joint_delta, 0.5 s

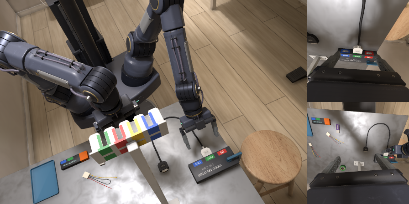R joints -36 25 -6 79 -15 86 33, 442 -58 303, 0 0 -100, 0 100 0, 110. L joints -12 32 -12 112 -48 12 36, 534 183 77, 48 -7 -87, 15 99 0, 110. Torso joints 430. Camera 860 -68 961, -55 17 -82, 50 85 -16

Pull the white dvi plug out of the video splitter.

R500500500502500499500500 L493514485497489479510500
